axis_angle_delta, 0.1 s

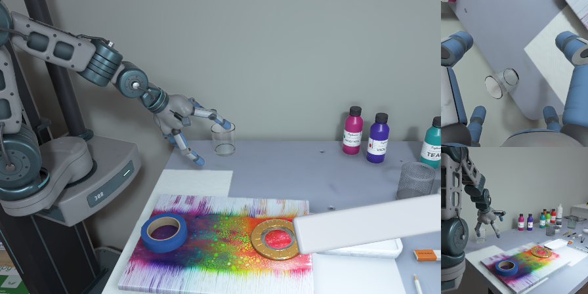R 360 217 166, 31 54 -78, -89 -13 -44, 146, tips 0 -83 157, 82 0 158, 0 83 158, -82 0 158. Camera 824 -513 634, -42 75 -51, 89 44 -8

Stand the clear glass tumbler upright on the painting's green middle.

position: -1.2 5.3 -0.1; rotation: 0.04 -0.02 1.00 7.3; gripper: 14.7; thumb: 0.0 0.0 0.0; index: 0.0 0.0 0.0; middle: 0.0 0.0 0.0; ring: 0.0 0.0 0.0
